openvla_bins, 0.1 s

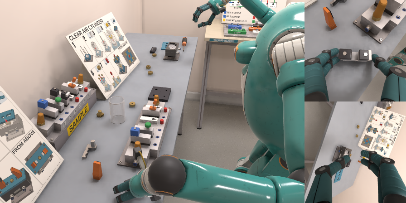R 236 -409 1348, -74 64 20, -60 -49 -63, 26, tips 0 -22 145, 12 21 147, -12 21 147. L -39 227 699, -29 38 88, 89 -24 39, 78, tips 0 48 145, 12 -47 147, -12 -47 147. Base. Camera 1438, 0 -85 -53

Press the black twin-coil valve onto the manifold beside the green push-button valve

128 128 128 128 128 128 52 128 128 128 128 128 128 128 128 128 128 129 128 128 128 128 152 128 125 128 128 130 128 128 130 128 128 128 128
